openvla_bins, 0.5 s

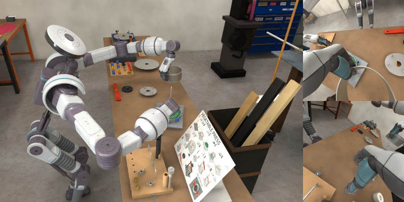R 44 166 1579, -2 84 54, -32 -51 80, 107, tips 21 -6 153, 30 121 155, 6 121 154. L 113 -183 1891, 18 65 74, 58 -68 46, 0, tips 21 -51 152, 28 -67 154, 6 -67 153. Base. Camera 1107, 3 -84 -54

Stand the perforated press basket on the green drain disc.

128 128 128 128 128 128 227 128 128 128 128 128 128 128 128 128 111 160 46 127 153 144 0 128 128 128 128 128 128 128 128 128 128 128 128
